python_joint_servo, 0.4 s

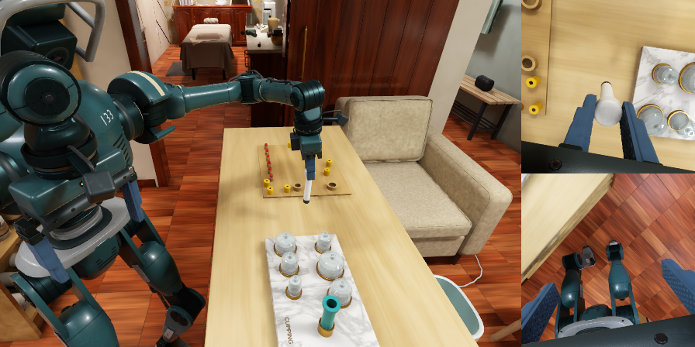R joints 124 42 -88 114 -57 101 -104, 341 -142 331, 0 0 -100, 0 -100 0, 110. L joints 84 64 -71 102 83 -102 64, 469 351 191, 11 7 -99, 47 -88 -1, 26. Torso joints 419. Base. Camera 667 -290 637, -39 72 -57, 88 48 0
right.servo_j([2.160, 0.732, -1.544, 1.989, -0.992, 1.762, -1.819])
right.gripper.move(0.110)
left.servo_j([1.468, 1.112, -1.238, 1.777, 1.452, -1.772, 1.122])
left.gripper.move(0.026)
torso.move(0.419)
base.move(0.000, 0.000, 0.000)

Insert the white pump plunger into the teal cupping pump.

right.servo_j([2.156, 0.734, -1.545, 1.994, -0.995, 1.757, -1.819])
left.servo_j([1.529, 0.832, -1.239, 1.620, 1.430, -1.820, 1.052])
left.gripper.move(0.018)
torso.move(0.421)
